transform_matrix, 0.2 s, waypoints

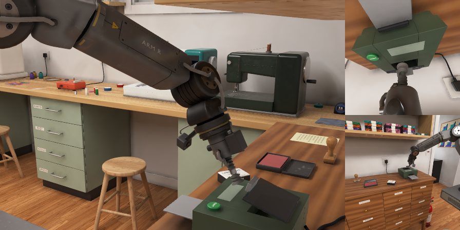R 500 330 111, 47 0 -88, 0 100 0, 40. Base. Camera 711 -262 393, -50 83 -24, 86 51 0
matrix: -0.885 -0.003 0.466 0.500 -0.005 1.000 -0.003 0.330 -0.466 -0.005 -0.885 0.111; gripper: 0.040
base: 0.000 0.000 0.000

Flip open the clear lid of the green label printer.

matrix: -0.828 -0.003 0.560 0.514 -0.003 1.000 0.001 0.329 -0.560 -0.001 -0.828 0.094
